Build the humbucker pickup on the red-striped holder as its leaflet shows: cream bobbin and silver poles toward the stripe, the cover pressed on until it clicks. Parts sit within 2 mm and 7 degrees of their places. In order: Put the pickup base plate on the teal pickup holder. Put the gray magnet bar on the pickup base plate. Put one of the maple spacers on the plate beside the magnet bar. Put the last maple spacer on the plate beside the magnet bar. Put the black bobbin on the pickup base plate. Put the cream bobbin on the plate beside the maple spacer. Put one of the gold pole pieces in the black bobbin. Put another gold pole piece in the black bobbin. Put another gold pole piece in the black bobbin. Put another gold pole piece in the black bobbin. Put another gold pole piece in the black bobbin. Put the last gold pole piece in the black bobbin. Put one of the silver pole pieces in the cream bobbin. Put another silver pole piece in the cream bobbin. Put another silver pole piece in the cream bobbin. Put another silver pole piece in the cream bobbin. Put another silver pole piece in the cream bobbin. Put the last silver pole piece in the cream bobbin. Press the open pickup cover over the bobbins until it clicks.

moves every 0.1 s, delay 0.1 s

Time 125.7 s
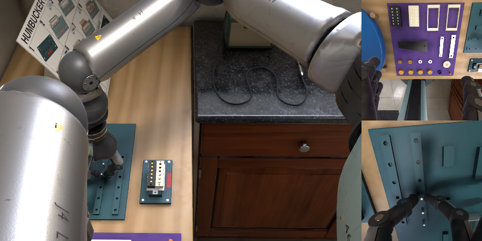C549 R455687373495600500400495502006t500486645i523602629m500510647r477603629e517584406 L464628298500600500510500599126t500576645i523426647m500426647r477426647e491533230

Rt500504500m500495500
Rt500502500m500499500
R501498499t500502499i500499501m500495498r500498502
R501494499t500503498i500494505m500493496r500494505
R502488499t500505498m500491496
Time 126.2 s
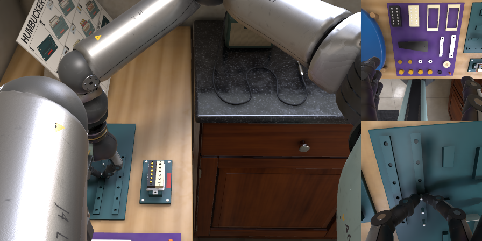C549 R455686373495600500400495502002t500488645i523602630m500508647r477603629e517584406 L464628298500600500510500599126t500576645i523426647m500426647r477426647e491533230

R507481499i500494505m500492497r500494505
R515476498i500494505m500493498r500494505
R529477496i500493505r500494505
R540483495500499500500m500493497e525492516
R543492495r500499501
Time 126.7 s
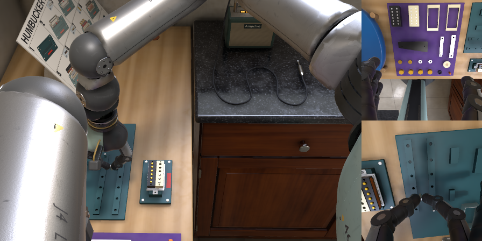C549 R464676372494600500400494502001t500489645i523592637m500507647r477594637e523580411 L464628298500600500510500599126t500576645i523426647m500426647r477426647e491533230

R539498495i500497502
R530501496i500496502
R521502497
R511501498
hold
